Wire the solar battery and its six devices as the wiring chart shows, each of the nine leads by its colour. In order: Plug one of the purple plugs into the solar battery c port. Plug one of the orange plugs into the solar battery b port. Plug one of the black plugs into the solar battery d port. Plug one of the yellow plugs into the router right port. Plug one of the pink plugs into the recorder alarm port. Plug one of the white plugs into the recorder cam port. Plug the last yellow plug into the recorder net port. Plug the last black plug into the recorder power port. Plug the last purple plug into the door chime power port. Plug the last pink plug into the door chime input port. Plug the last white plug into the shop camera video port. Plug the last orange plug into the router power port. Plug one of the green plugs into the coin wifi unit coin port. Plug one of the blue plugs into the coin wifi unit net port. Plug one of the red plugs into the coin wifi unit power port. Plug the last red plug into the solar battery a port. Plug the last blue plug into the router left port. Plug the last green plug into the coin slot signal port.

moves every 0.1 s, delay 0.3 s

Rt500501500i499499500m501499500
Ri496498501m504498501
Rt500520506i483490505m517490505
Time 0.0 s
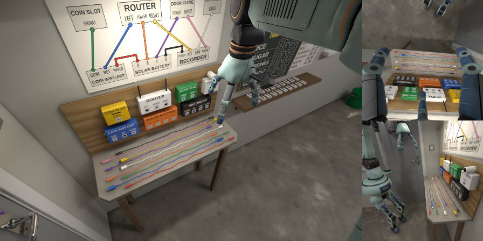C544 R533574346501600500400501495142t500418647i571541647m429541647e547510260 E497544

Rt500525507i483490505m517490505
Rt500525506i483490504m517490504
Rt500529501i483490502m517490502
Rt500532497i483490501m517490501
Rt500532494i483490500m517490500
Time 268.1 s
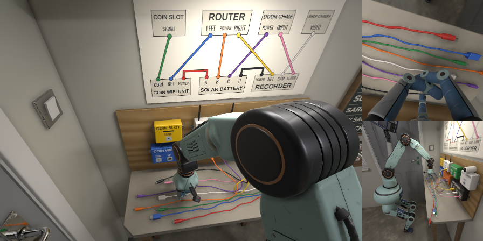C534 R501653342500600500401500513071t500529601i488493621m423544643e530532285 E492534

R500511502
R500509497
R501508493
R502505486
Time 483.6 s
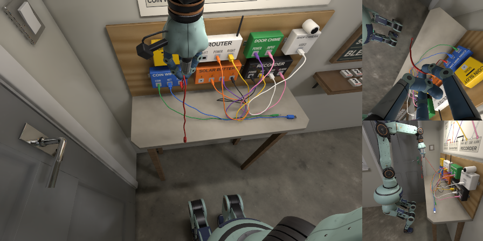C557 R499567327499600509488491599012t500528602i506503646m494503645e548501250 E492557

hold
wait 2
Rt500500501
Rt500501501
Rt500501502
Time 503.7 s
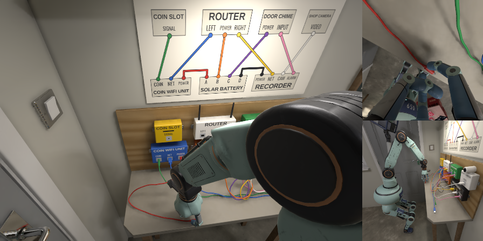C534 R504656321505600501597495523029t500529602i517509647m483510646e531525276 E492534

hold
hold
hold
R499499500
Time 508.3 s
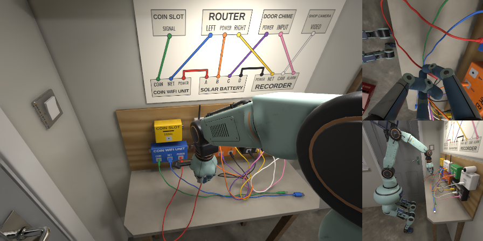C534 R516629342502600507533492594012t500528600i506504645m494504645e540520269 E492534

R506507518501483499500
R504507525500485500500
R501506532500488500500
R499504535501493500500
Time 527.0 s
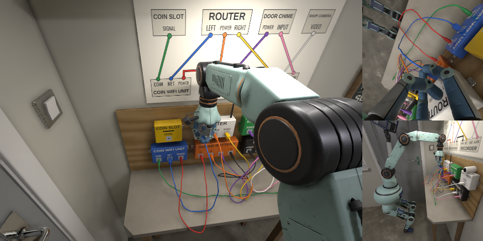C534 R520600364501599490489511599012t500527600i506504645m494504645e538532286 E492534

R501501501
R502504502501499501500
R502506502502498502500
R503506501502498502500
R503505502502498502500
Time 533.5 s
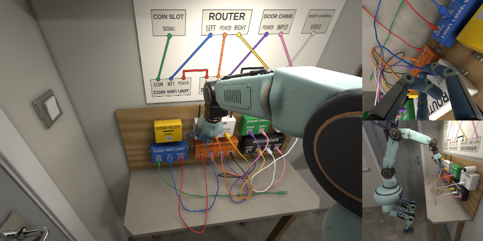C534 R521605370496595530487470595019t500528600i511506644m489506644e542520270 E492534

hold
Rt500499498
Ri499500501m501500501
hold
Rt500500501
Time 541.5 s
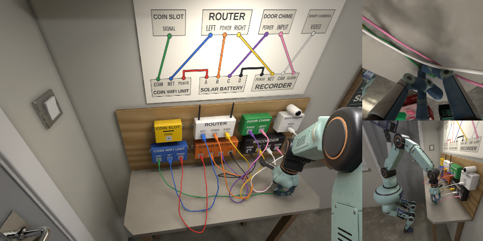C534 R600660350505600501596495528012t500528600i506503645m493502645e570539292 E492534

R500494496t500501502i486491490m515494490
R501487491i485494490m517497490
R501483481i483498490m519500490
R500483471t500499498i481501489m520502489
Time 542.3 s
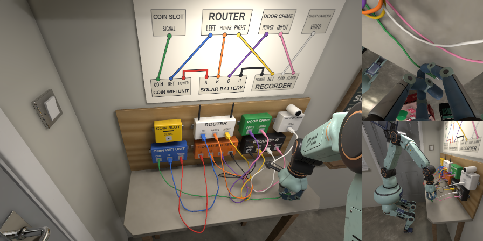C534 R600653340505600502596495528011t500528601i507501644m494501644e568532285 E492534

R468493462499488500500
R463491469499485500500
R459490477499484501500
R457488483499483501500
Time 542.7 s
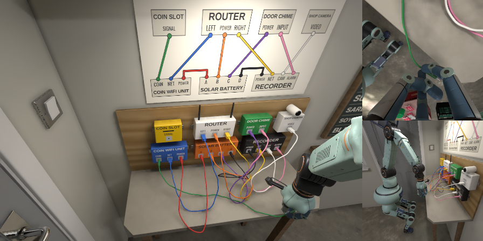C534 R591650321505600503592494538011t500527600i507502644m494502644e562522273 E492534

R456487487499482501500
R455486490499481501500
R456483494499482501500
R456481497500482501500
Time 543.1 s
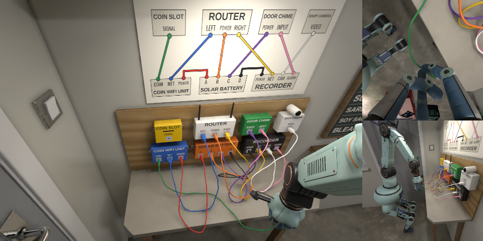C534 R574645311505600504580494559011t500527600i507502644m494502644e553515260 E492534

R456479500500482501500
R454476503499482501500
R456475505499483501500
R455474507499483501500
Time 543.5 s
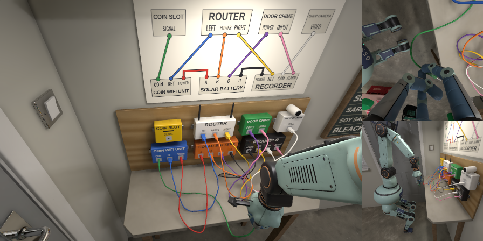C534 R554638308504600505561494579011t500527600i507502644m494502644e548512248 E492534

R456474510500483501500
R457474513500484501500
R458474517499485501500
R459475521499485501500
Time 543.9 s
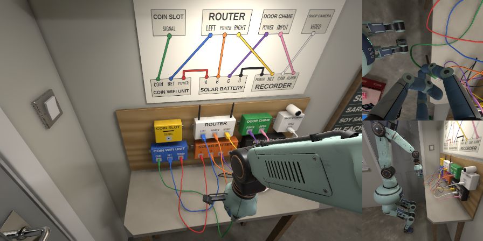C534 R535627310503600505539494592011t500527600i507502644m494502644e548510241 E492534

R460477525500486501500
R462478527500488501500
R462478529500488501500
R463480530500488501500
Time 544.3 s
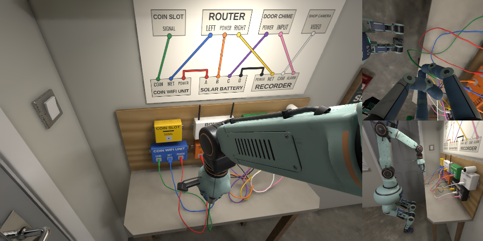C534 R517616318502600505517495598011t500527600i507502644m494502644e548511244 E492534

R464483532499489501500
R465486534499491500500
R468490536499493500500
R471495538498495501500
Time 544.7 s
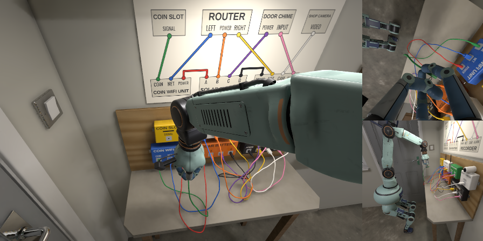C534 R501606330500600505499495600011t500527600i507502644m494502644e542514255 E492534

R476498539499496501500
R483501537500497500500
R489501531500499500500
R493502524
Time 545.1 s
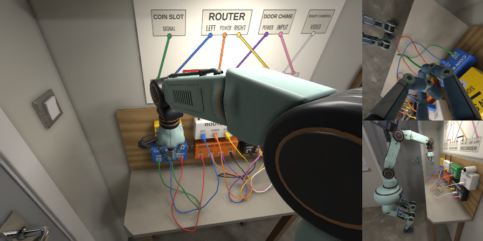C534 R487602346500600502489498599011t500527600i507502644m494502644e532522270 E492534

R496501514
hold
R500500500
hold
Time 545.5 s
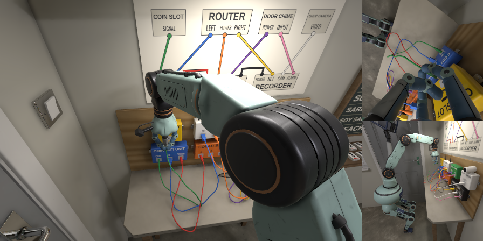C534 R482603358500600501487499599011t500527600i507502644m494502644e526531282 E492534

hold
hold
hold
R502502502
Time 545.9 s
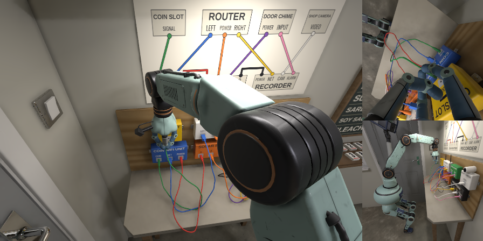C534 R482603359500600502487498599011t500527600i507502644m494502644e525532283 E492534

R505504504
R505505505500499500500
R505505505
R505505505501500500500
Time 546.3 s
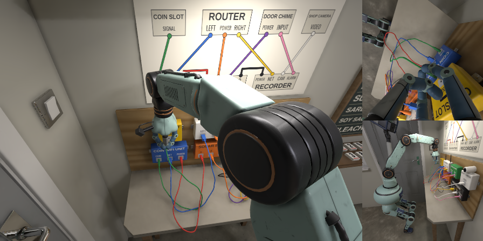C534 R483604359500600502487498599011t500527600i507502644m494502644e525532283 E492534

R505505505501500500500
R504504505
R502503505
hold
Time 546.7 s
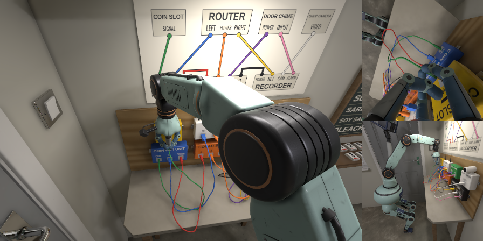C534 R485606361500600502487498599011t500527600i507502644m494502644e526533284 E492534

hold
hold
hold
R501502501
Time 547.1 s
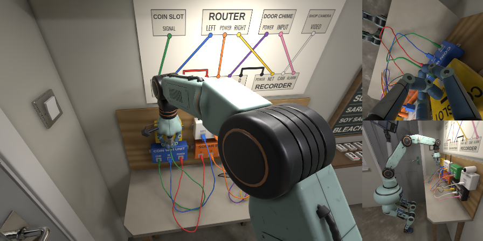C534 R486607363500600502486498599011t500527600i507502644m494502644e526534285 E492534

R502503503
R501502504
R500500504
R499498502504500501500
R499496501509500501500
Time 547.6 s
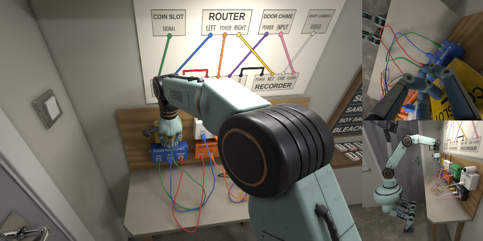C534 R486608364500600502486498599011t500527600i507502644m494502644e526534286 E492534

R499494500511500501500
R499494501513500502500
R499494501514500502500t500500499i493500497m506499497
R499494501514500502500i488501495m511500495
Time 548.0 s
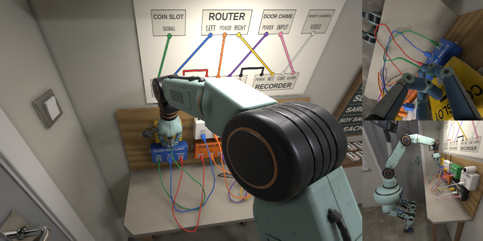C534 R486607364499599510486490599011t500527600i507500644m494501644e527532284 E492534

R499496502509500501500i483502492m515501491
R499498503i481503491m520502489
Rt500500501i481502490
Ri480502489
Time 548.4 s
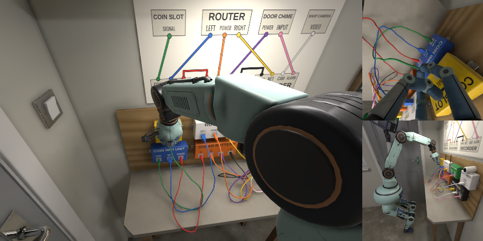C534 R486605365497596528487472595012t500527599i507499644m493499644e530525275 E492534

Rt500501502
hold
hold
R499499504
R499499506
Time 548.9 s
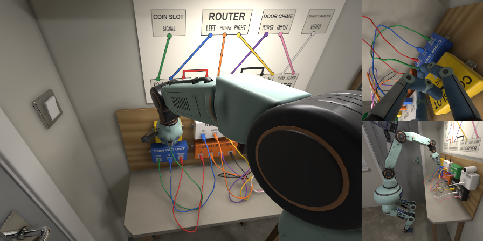C534 R486605365497596529487471595011t500528600i507499644m493500644e530524274 E492534

R499499508
R498499509
R498499509
R499499510
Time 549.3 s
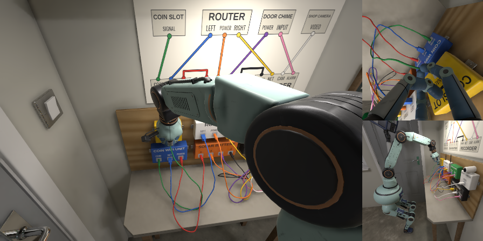C534 R486605366497596529487471595012t500528601i507498643m493499644e530525275 E492534

R499499511
R498500511
R499500510
hold
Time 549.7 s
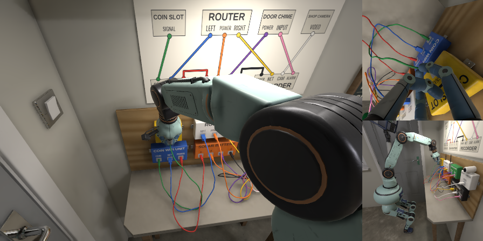C534 R485605368497596528487471595014t500528601i507495642m493495642e529526277 E492534

hold
hold
R500499502
R501499496
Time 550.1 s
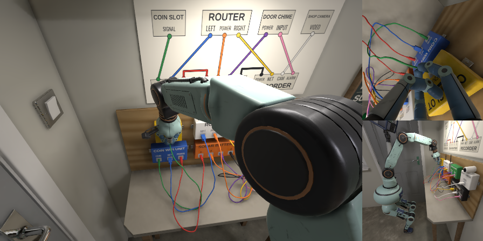C534 R485605370497596528487472595016t500528601i507493641m493493641e529527279 E492534

R501499493
R501499492
R501499494
hold
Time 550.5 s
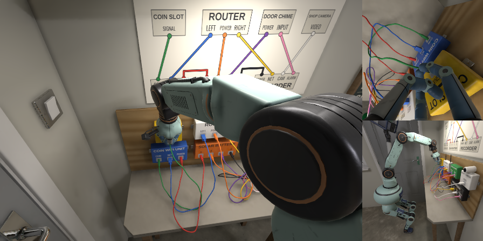C534 R485605368497596529487471595012t500528601i507497643m494498643e530526277 E492534

hold
hold
Rt500500501i507504500m493504500
Rt500499499
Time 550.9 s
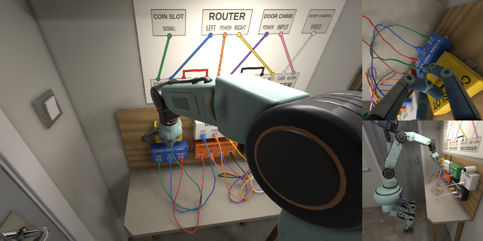C534 R486605366497596529487470595013t500528601i507503645m494503645e530525275 E492534

Rt500499498i507504499m493504499
Ri508505500m492505500
Ri505504502m494503502
Ri502502502m497502502
